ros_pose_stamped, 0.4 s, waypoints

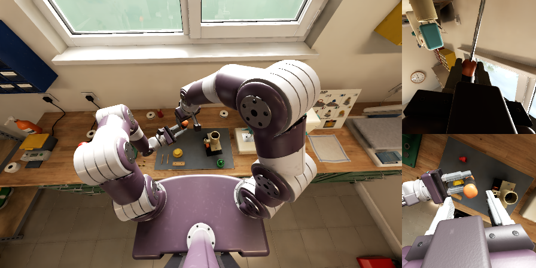R 400 66 377, 27 21 -94, 57 -82 -2, 63. L 432 93 259, 60 -80 -7, 77 54 34, 27. Base. Camera 9 -1 889, 52 -1 -86, -2 -100 0
right_pose: {position: {x: 0.4000, y: 0.0662, z: 0.3767}, orientation: {x: -0.940, y: -0.293, z: -0.163, w: 0.059}}
right_gripper: {position: 0.0634}
left_pose: {position: {x: 0.4325, y: 0.0926, z: 0.2590}, orientation: {x: 0.438, y: 0.588, z: -0.192, w: 0.652}}
left_gripper: {position: 0.0272}
base: {forward: 0.0000, left: 0.0000, turn_left: 0.000}

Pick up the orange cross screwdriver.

right_pose: {position: {x: 0.4146, y: 0.0729, z: 0.3302}, orientation: {x: -0.939, y: -0.293, z: -0.171, w: 0.060}}
right_gripper: {position: 0.0587}
left_pose: {position: {x: 0.4330, y: 0.0932, z: 0.2590}, orientation: {x: 0.437, y: 0.588, z: -0.193, w: 0.653}}
left_gripper: {position: 0.0000}
base: {forward: -0.0008, left: 0.0006, turn_left: 0.000}
